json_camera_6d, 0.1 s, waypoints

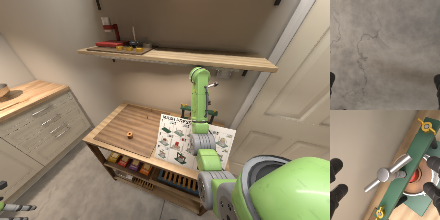R 254 -88 736, 37 26 89, 21 91 -35, 100, tips 19 -58 147, 18 58 147, -18 58 147, -18 -58 147. L -639 412 457, -15 60 79, 97 25 -1, 126, tips 18 74 147, 18 -74 147, -18 -74 147, -18 74 147. Base. Head -20 39. Camera 1565, 0 -78 -63
{"right": {"position": [0.254, -0.088, 0.736], "rotation": [0.903, -0.322, -0.285, 0.213, 0.911, -0.355], "gripper": 0.100, "thumb": [0.019, -0.058, 0.147], "index": [0.018, 0.058, 0.147], "middle": [-0.018, 0.058, 0.147], "ring": [-0.018, -0.058, 0.147]}, "left": {"position": [-0.639, 0.412, 0.457], "rotation": [0.204, -0.758, 0.619, 0.967, 0.255, -0.007], "gripper": 0.126, "thumb": [0.018, 0.074, 0.147], "index": [0.018, -0.074, 0.147], "middle": [-0.018, -0.074, 0.147], "ring": [-0.018, 0.074, 0.147]}, "base": [0.000, 0.000, 0.000], "head": [-0.348, 0.681]}

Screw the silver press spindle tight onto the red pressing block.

{"right": {"position": [0.258, -0.088, 0.735], "rotation": [0.865, -0.442, -0.237, 0.337, 0.862, -0.378], "gripper": 0.100, "thumb": [0.019, -0.058, 0.146], "index": [0.018, 0.058, 0.146], "middle": [-0.018, 0.058, 0.146], "ring": [-0.018, -0.058, 0.146]}, "left": {"position": [-0.640, 0.412, 0.457], "rotation": [0.205, -0.759, 0.618, 0.967, 0.255, -0.007], "gripper": 0.126, "thumb": [0.018, 0.074, 0.147], "index": [0.018, -0.074, 0.147], "middle": [-0.018, -0.074, 0.147], "ring": [-0.018, 0.074, 0.147]}, "base": [-0.001, 0.000, 0.000], "head": [-0.351, 0.681]}
